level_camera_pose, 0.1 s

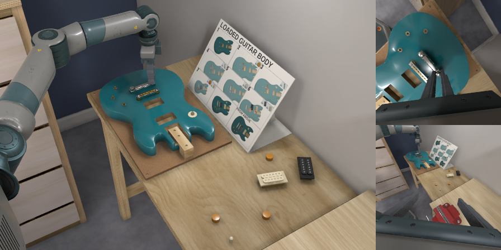R 46 732 373, 11 67 73, 99 3 -17, 128. L -146 1013 1292, 0 100 0, 2 0 100, 15. Base. Camera 1101, -1 70 72, 100 1 0
R511683343511567573599503483128 L464753573500600500502500600015 B500500500

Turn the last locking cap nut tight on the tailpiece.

L464753573500600500558500582009
